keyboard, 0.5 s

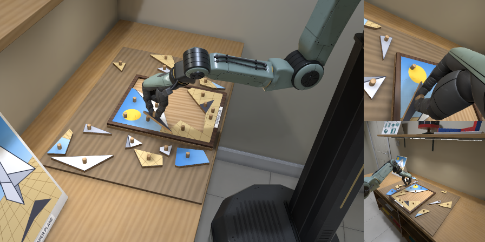R -20 800 996, -1 100 -1, -75 0 66, 0, tips 19 42 149, 21 69 150, 8 52 81, -13 50 72. Base. Camera 895, 5 64 77, 100 -8 0

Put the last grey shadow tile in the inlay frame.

> d113 f1 w61 e30
